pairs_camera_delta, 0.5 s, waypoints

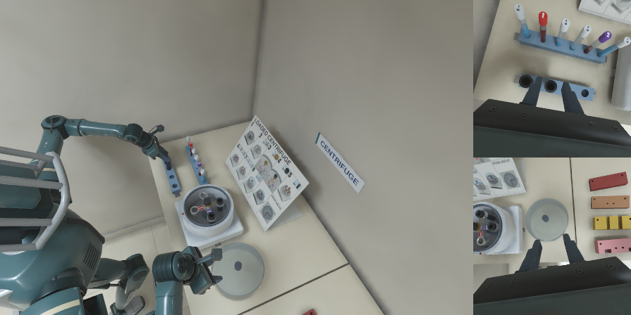R -67 327 778, 40 39 83, 52 65 -56, 43. L -326 -6 1253, 43 45 79, 39 69 -61, 39. Base. Camera 1050, 3 -67 -75

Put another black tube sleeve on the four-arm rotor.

L: position x=-1 y=+21 z=+21 rotation rx=+0.0 ry=-0.3 rz=-0.4 | base forward=+0 left=+0 turn_left=+0.0
